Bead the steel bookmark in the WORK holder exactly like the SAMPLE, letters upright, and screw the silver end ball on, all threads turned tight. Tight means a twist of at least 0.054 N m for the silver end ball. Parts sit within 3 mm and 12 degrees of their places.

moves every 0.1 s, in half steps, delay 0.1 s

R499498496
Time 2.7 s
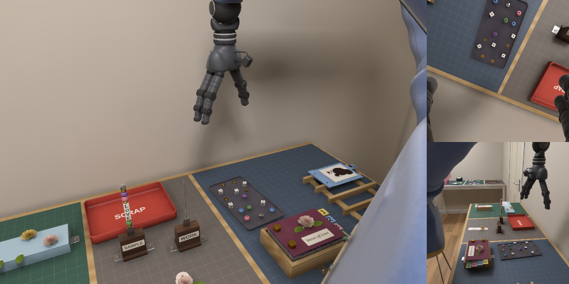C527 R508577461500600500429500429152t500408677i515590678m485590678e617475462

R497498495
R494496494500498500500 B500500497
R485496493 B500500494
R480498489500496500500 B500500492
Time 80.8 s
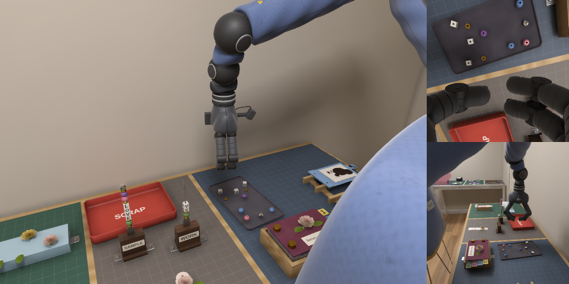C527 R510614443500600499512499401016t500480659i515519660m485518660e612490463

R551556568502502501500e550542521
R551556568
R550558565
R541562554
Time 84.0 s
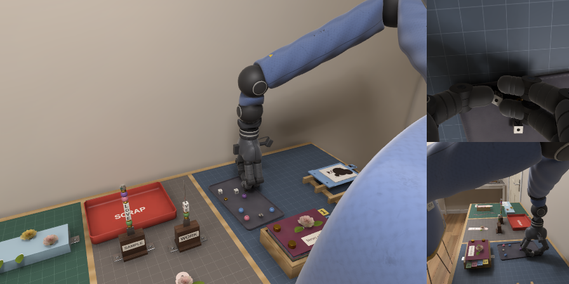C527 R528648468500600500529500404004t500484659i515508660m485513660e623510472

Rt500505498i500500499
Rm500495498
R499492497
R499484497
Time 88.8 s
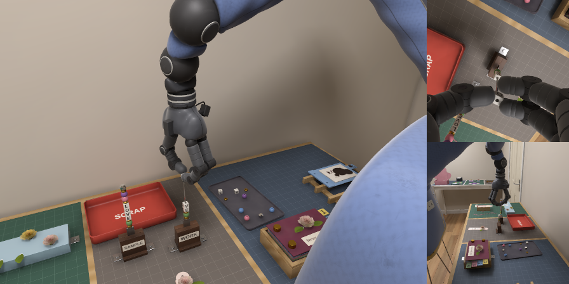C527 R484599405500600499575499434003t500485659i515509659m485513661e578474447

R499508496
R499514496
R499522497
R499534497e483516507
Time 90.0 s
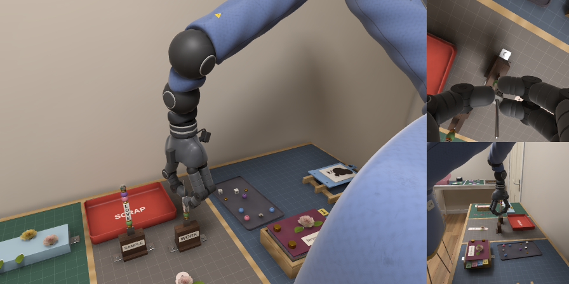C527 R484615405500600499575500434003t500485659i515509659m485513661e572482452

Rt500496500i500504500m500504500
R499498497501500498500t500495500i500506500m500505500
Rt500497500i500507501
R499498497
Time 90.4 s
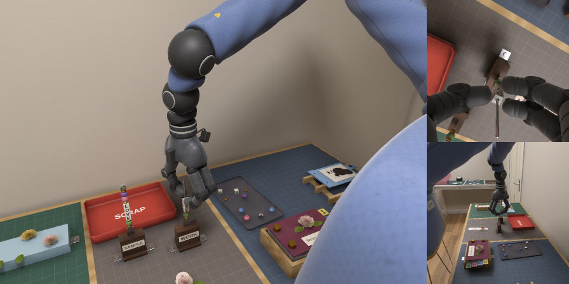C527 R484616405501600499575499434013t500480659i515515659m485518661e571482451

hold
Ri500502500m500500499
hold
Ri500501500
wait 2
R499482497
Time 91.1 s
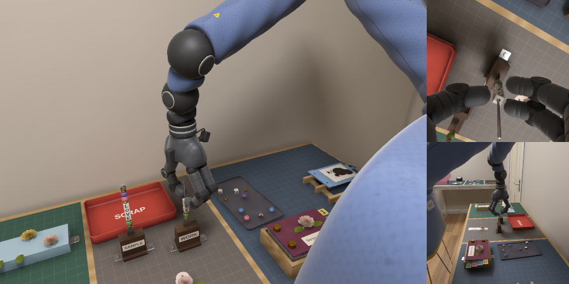C527 R484616405501600499575499434016t500480659i515518660m485518660e571482451

R499464497
R499436496e527464482
R499416496e534454475
R500412500e537456477
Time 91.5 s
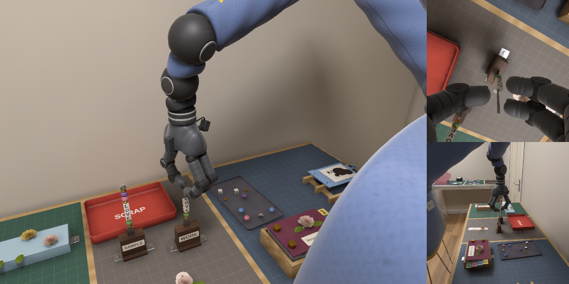C527 R484603405501600500575499434016t500480659i515518660m485518660e577475447

R502428507e533466484
R507452523500502500500
R514474539500504500500
R521504551500514500500
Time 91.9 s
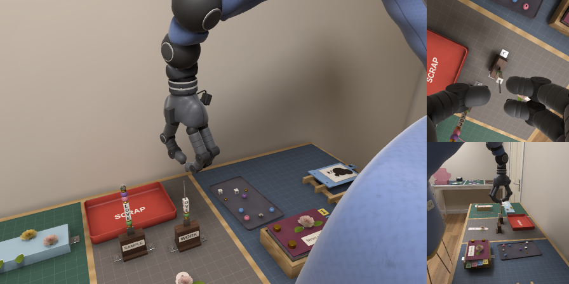C527 R486592410500600500574500433016t500480659i515518660m485518660e585470446

R523526558501524498500
R522544560501532498500
R521552562502536501500e524540536
R524556559502538501500e524542536
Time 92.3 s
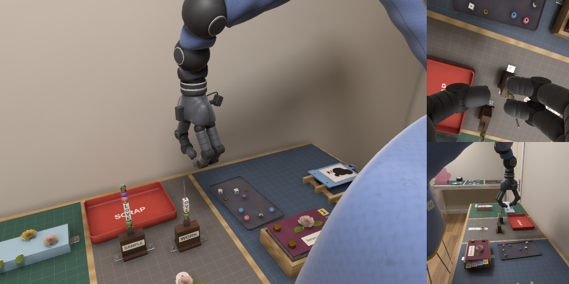C527 R491601424500600499557499418016t500480659i515518660m485518660e590477453

R524556559503538499500e521544537
R523558558503538499500e519548536
R521560558502538501500e520550534
R521560558502538501500e523550533
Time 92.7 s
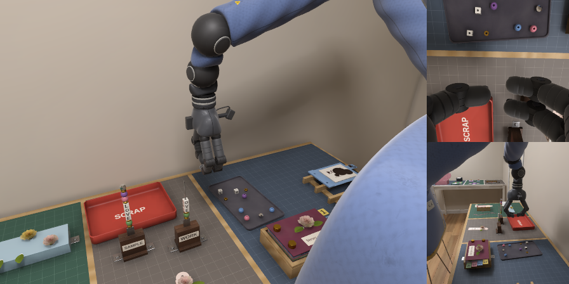C527 R496614438501600499531499405016t500480659i515518660m485518660e595487460

R521556556502538501500e521550532
R524560554502538501500e521552532
R522560554502536501500e519552530
R517564548502532501500e514554528
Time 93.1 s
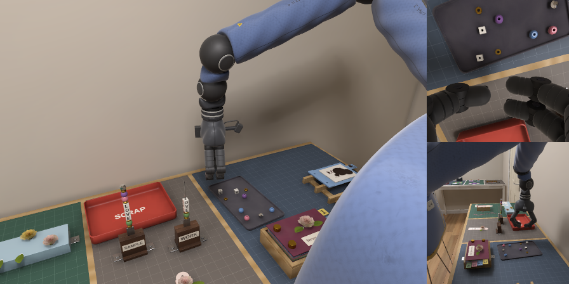C527 R501627450500600499503499400016t500480659i515518660m485518660e600497467

R513566536502526501500e506554525
R509562522501516498500e499546521
R505552510e495538515
R501534503502502501500e497526509
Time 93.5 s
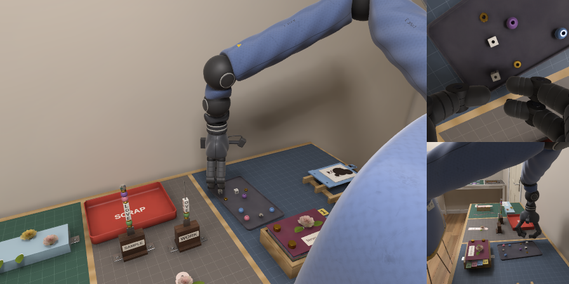C527 R503641456501600499490499400016t500480659i515518660m485518660e599507471

R500518500
R501508496
R499502496
hold
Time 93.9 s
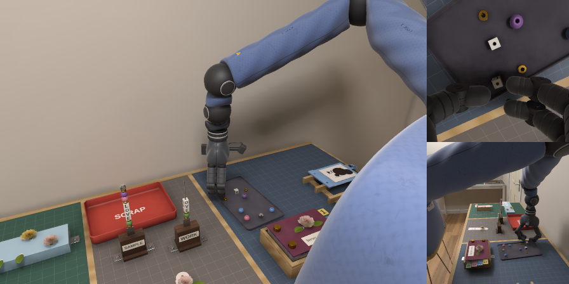C527 R503644457500600500490500401016t500480659i515518660m485518660e599509472

hold
R498504499500514500500
R499510502500524500500
R499514502500518500500
R498514499
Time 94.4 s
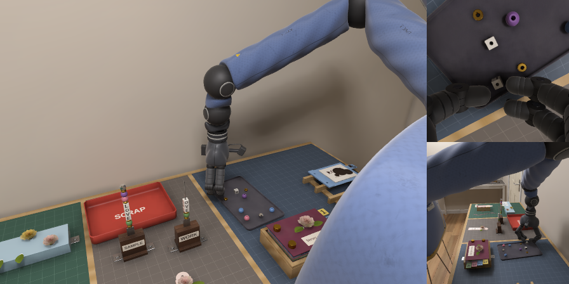C527 R503646457500600500479500402016t500480659i515518660m485518660e599511473

R499512497
R499508496
R499504496
hold
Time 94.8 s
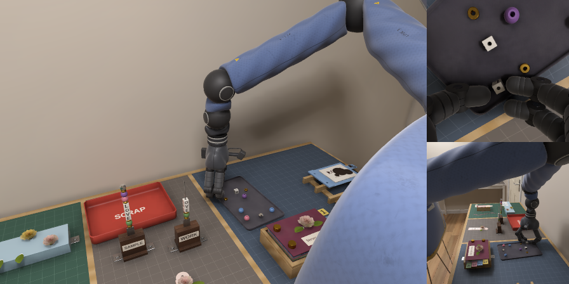C527 R503649457500600500478500402015t500480659i515518660m485518659e599513473

R501500498t500505500i500496500m500497501
Ri500495500m500496501
Rt500505499
Rt500504500i500495500m500496501
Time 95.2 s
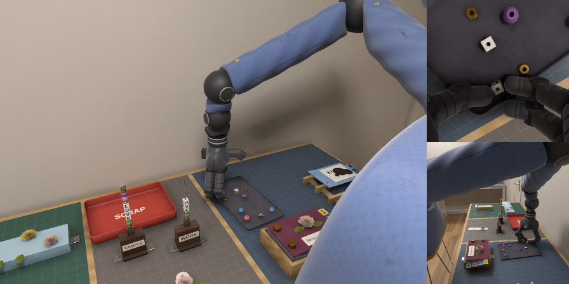C527 R503649457500600499478499402008t500484659i515515660m485515659e599513473

Ri500495500m500496501
Rt500498500i500501500m500496501
Rm500496500
Rt500501499i500499499m500501500
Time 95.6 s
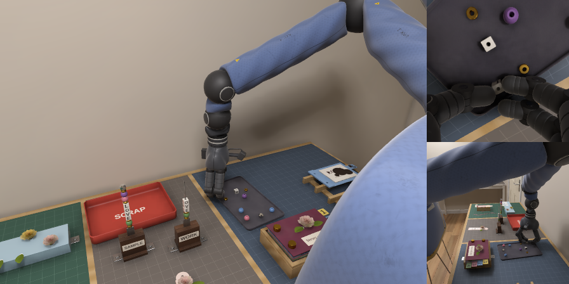C527 R503649457500600500478500402005t500485659i515514660m485510659e599513473

Rt500504498i500497499m500501500
Rt500505498i500495499m500499500
hold
R499492497i500496498
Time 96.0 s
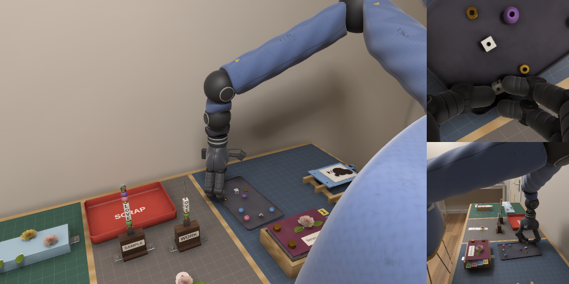C527 R503649457500600499478499402003t500486659i515514660m485510659e599513473

R499486497m500499500
R499480497t500504498i500495498
R499478497
R499478497e501486496
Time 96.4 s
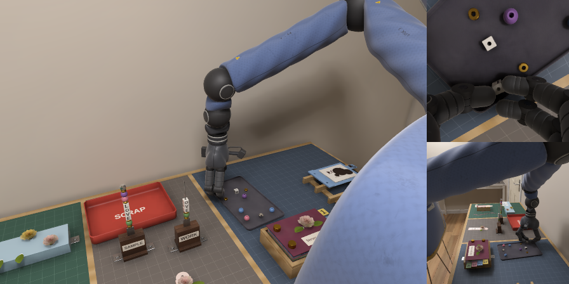C527 R503646457500600500478500402003t500486659i515514661m485509659e600511473

R499480497
R499486497
hold
hold
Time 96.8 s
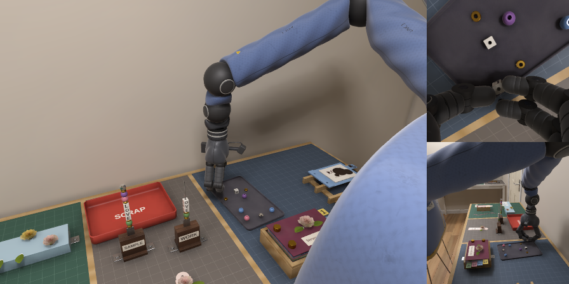C527 R503643457500600500478500402002t500486659i515514661m485509659e600509472

R499486497
R497470495
R494448485
R490434473500498500500
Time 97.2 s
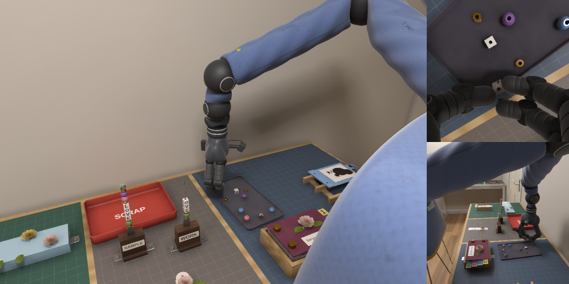C527 R503639457500600500478500402002t500486659i515514661m485509659e601506471

R482430458500494500500e491456478
R475432443501492498500
R470430433501492498500
R469430428500492500500
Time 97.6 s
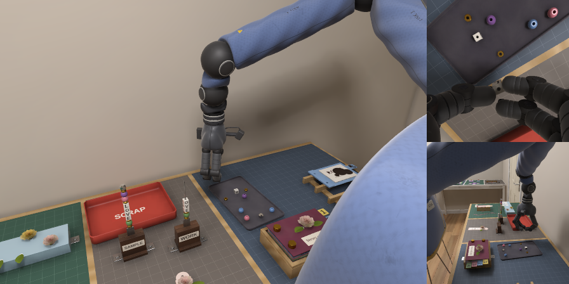C527 R498625447500600500482500402002t500486659i515514661m485509659e597496465

R471430431500490500500
R469430428498490499500e472456471
R468432426498490499500
R468432426498490499500
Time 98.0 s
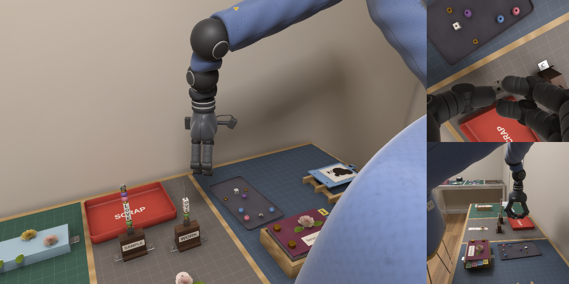C527 R492610432500600500489500401002t500486659i515514661m485509659e591485459

R468438426498492499500
R468444426500492500500
R469456428500492500500e464470469
R472466433
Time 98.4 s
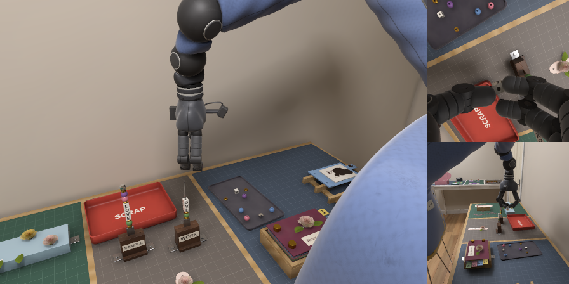C527 R485597416500600501496501400002t500486659i515514661m485509659e583478452

R477478444498498499500
R481488456
R486496468
R491498478
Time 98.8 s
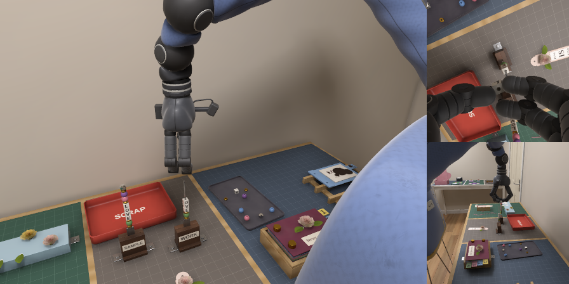C527 R481593405500600500497500400002t500486659i515514661m485509659e577476448

Ri500494497
hold
hold
R501510496499498497500
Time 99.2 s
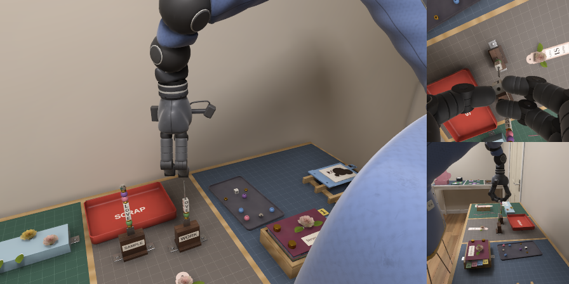C527 R480593404500600500497500400002t500486659i515514661m485509659e576476448

R501520496497496497500
R501522496
R501516498
R501510496501500498500
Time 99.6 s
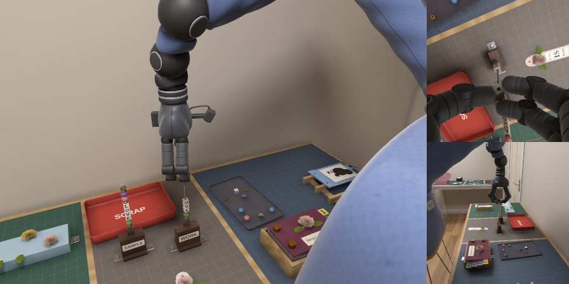C527 R480597403502600498499498400002t500486659i515514661m485509659e575479450

R499508496
R499508497e496502501
R499508497
R499506497
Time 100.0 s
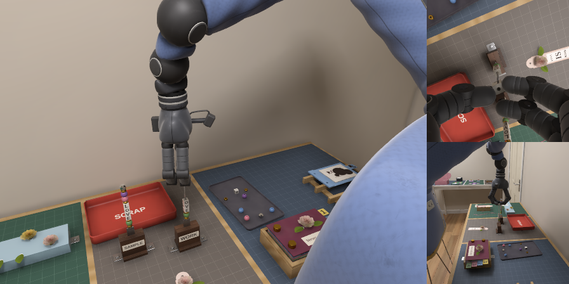C527 R481600404503600498499498400002t500486659i515514661m485509659e573479449

R499508497
R499514497
R499522496
R499530496
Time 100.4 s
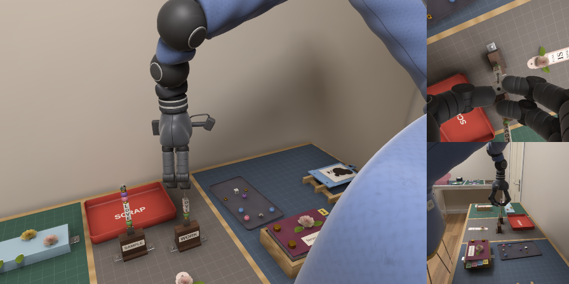C527 R481603403502600498499498400002t500486659i515514661m485509659e572481451

R499534497
R501536498t500503499
R501534498
R499522497e494512504
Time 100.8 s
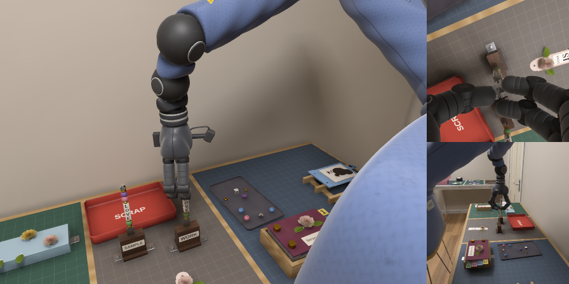C527 R481610403503600498499498400002t500486659i515514661m485509659e569486453

R499512497t500502499i500495498
Rt500501499i500498499
Rt500499500i500501500m500501500
Rt500498500i500503500m500503500
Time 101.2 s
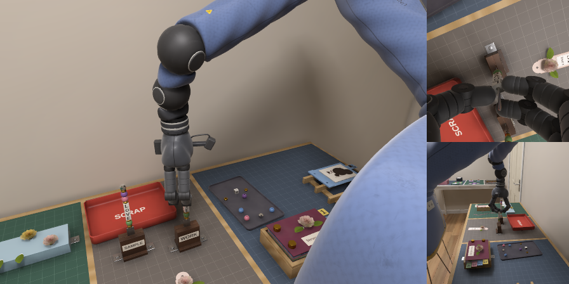C527 R481613403502600498499498400003t500486659i515514661m485509659e569487453

Rt500496500i500504500m500504500
Rt500495500i500505500m500505500
Ri500503500m500507501
hold
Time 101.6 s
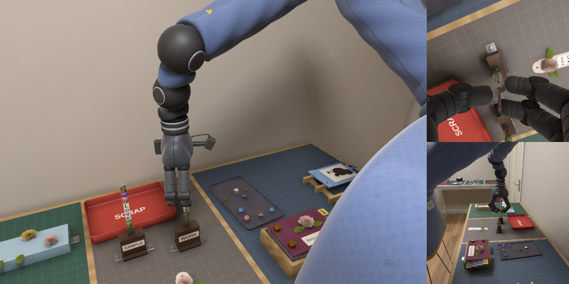C527 R481613404502600498499498400012t500481659i515518661m485513659e569487453

Rm500504501
Rt500500499i500500499
hold
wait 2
R499484496
